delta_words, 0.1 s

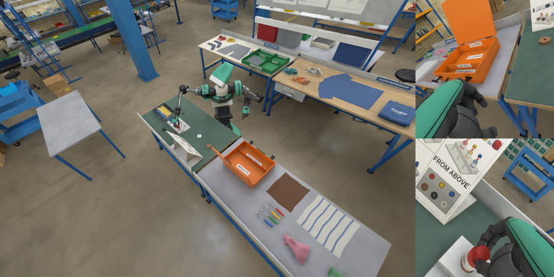R -560 1554 1488, 5 99 -9, -60 -4 -80, 17, tips 14 30 123, 24 62 124, 7 62 123, -10 43 56, -22 42 51. L 244 1473 1471, -19 98 -7, 13 10 99, 23, tips 15 -21 124, 15 -73 125, 6 -43 74, -10 -40 66, -21 -39 60. Base. Camera 1656, -9 78 62, 99 12 0

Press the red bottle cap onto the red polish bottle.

R down 5 tipaway 1 tipright 1 close 15t506538481i496481492m499483492r500500500l500500500 L left 2 near 2 tipaway 0 close 1t500500500i500500500m500500500r500500499l500500499 B500500500
